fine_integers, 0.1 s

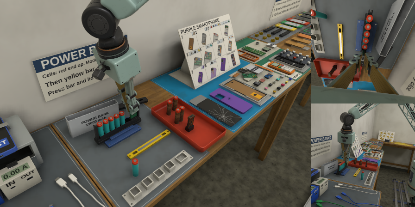R 767 399 91, 1 -22 -98, 100 0 1, 9. Camera 249 767 597, 58 -54 -61, -67 -74 3
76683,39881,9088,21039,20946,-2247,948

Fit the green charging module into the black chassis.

76703,39847,6989,21070,21006,-2386,0
